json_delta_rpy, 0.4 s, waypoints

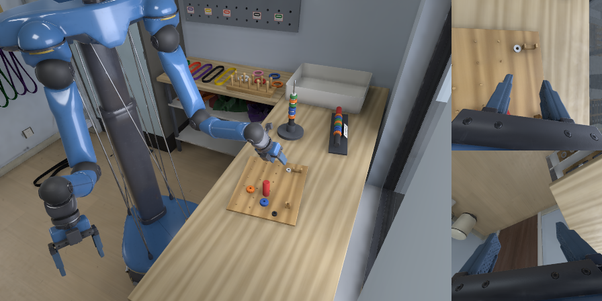R 548 -417 241, 35 -15 -93, 3 99 -15, 94. L 569 382 155, 11 52 -84, 94 22 26, 47. Base. Camera 1205 -366 1003, -62 47 -63, 64 77 -6

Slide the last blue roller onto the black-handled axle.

{"right": {"position": {"x": -0.1, "y": -0.1, "z": 0.0}}, "left": {"position": {"x": 40.7, "y": -109.7, "z": -38.9}, "rotation": {"roll": 11.5, "pitch": 16.1, "yaw": -13.5}}, "base": {"forward": 0.0, "left": -0.1, "turn_left": 0.0}}
